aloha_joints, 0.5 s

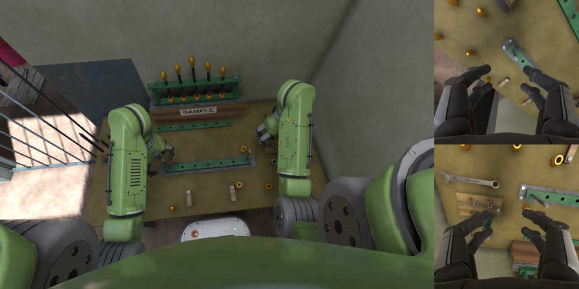R joints 9 -29 61 82 124 143 16, 420 -251 169, 6 0 -100, -15 99 -1, 55, tips 18 -35 147, 18 35 146, -18 35 146, -18 -35 146. L joints -6 -51 82 80 124 143 -97, 360 167 188, -1 0 -100, 68 -73 0, 55, tips 18 36 147, 18 -35 146, -18 -35 146, -18 35 146. Torso joints 794. Base. Camera 90 -7 840, 43 -5 -90, -11 -99 0
[-0.105, -0.895, 1.422, 1.392, 2.165, 2.495, -1.696, 0.43, 0.018, 0.036, 0.147, 0.018, -0.035, 0.146, -0.018, -0.035, 0.146, -0.018, 0.035, 0.146, 0.165, -0.511, 1.065, 1.430, 2.168, 2.501, 0.275, 0.43, 0.018, -0.035, 0.147, 0.018, 0.035, 0.146, -0.018, 0.035, 0.146, -0.018, -0.035, 0.146, 0.794, 0.000, 0.000, 0.000]

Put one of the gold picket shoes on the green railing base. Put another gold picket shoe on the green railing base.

[-0.065, -0.337, 1.235, 0.904, 2.296, 2.366, -1.891, 0.44, 0.018, 0.036, 0.147, 0.018, -0.035, 0.147, -0.018, -0.035, 0.147, -0.018, 0.035, 0.147, -0.025, -0.340, 0.764, 1.430, 2.429, 2.160, 0.463, 0.44, 0.018, -0.036, 0.146, 0.018, 0.036, 0.146, -0.018, 0.036, 0.146, -0.018, -0.036, 0.146, 0.794, 0.000, 0.000, 0.000]
